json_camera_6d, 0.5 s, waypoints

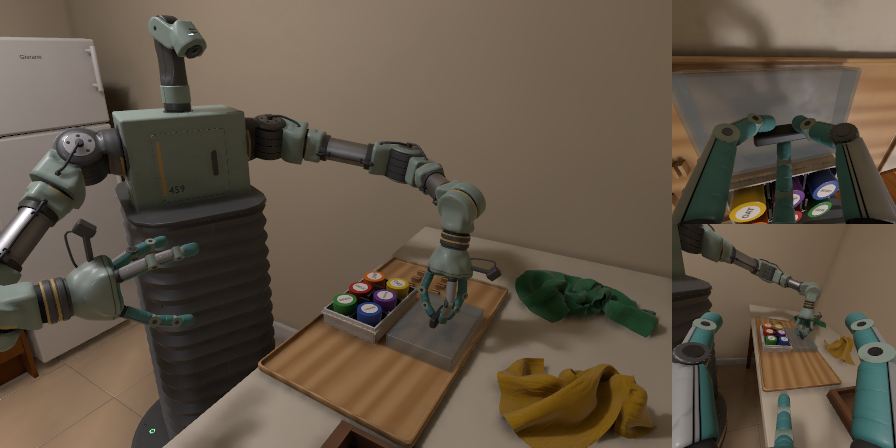R -250 74 675, 78 -17 61, 59 53 -61, 142, tips 0 -82 147, 71 41 147, -71 41 147. L 228 193 923, -13 98 18, -7 17 -98, 24, tips 0 19 147, 17 -10 147, -18 -10 147. Base. Camera 1384, -1 -93 -37
{"right": {"position": [-0.250, 0.074, 0.675], "rotation": [0.216, -0.829, -0.516, 0.592, 0.531, -0.606], "gripper": 0.142, "thumb": [0.000, -0.082, 0.147], "index": [0.071, 0.041, 0.147], "middle": [-0.071, 0.041, 0.147]}, "left": {"position": [0.228, 0.193, 0.923], "rotation": [0.990, 0.137, -0.042, -0.066, 0.173, -0.983], "gripper": 0.024, "thumb": [0.000, 0.019, 0.147], "index": [0.017, -0.010, 0.147], "middle": [-0.018, -0.010, 0.147]}, "base": [0.000, 0.000, 0.000]}

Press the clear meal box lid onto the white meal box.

{"right": {"position": [-0.250, 0.074, 0.675], "rotation": [0.217, -0.828, -0.517, 0.592, 0.533, -0.605], "gripper": 0.142, "thumb": [0.000, -0.082, 0.147], "index": [0.071, 0.041, 0.147], "middle": [-0.071, 0.041, 0.147]}, "left": {"position": [0.228, 0.195, 0.923], "rotation": [0.990, 0.137, -0.042, -0.065, 0.173, -0.983], "gripper": 0.012, "thumb": [0.000, 0.009, 0.147], "index": [0.008, -0.004, 0.147], "middle": [-0.019, -0.011, 0.147]}, "base": [0.000, 0.000, 0.000]}
